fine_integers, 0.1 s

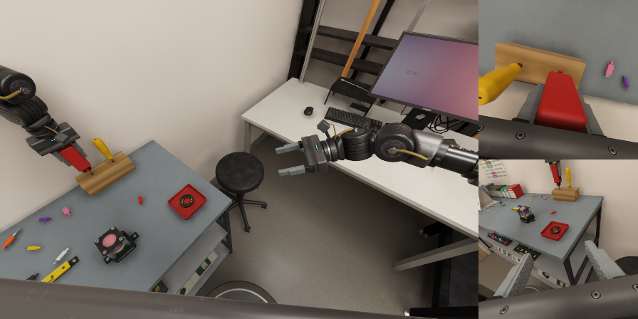R 499 -96 1088, -4 92 -38, 100 5 0, 78. L 507 623 1028, 0 0 -100, -81 58 0, 42. Base. Camera 129 8 1522, 64 5 -76, 7 -100 0
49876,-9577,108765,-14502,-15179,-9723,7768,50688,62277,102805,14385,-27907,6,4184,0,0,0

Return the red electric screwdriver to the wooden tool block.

49765,-9737,108799,-14487,-15173,-9742,7768,50643,62209,103098,14421,-27985,-77,3199,-3,0,-2
